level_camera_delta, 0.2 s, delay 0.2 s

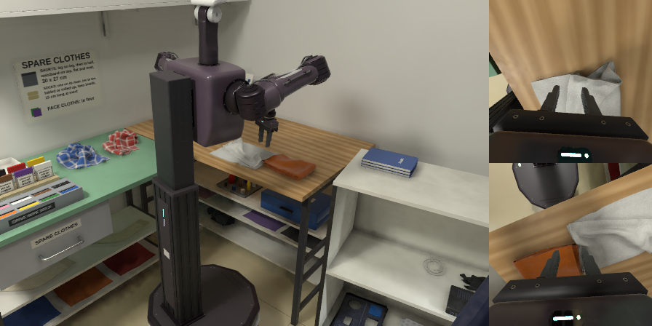R 105 724 1732, -8 99 7, -57 -10 81, 42. L -85 797 1944, 3 100 2, 86 -4 52, 42. Base. Camera 1661, 1 43 90, 100 -2 0

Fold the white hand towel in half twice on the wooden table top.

R500500500 L496534499500502501500 B500500500
